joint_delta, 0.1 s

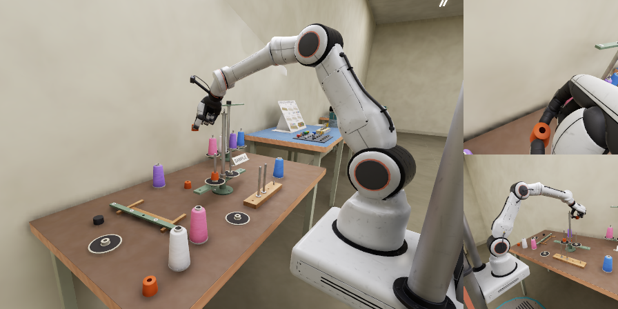R joints 8 28 78 -17 36 39, 845 -88 272, 28 30 -91, 73 -68 0, 13, tips 25 41 155, 25 87 157, 9 64 89, -15 61 79, -31 59 72. Torso joints 438. Base. Camera -11 640 458, 62 -73 -27, -76 -65 3

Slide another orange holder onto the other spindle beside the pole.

R564487504665506267487t501508496i501491496m500500500r500500500l501500500 B500500500
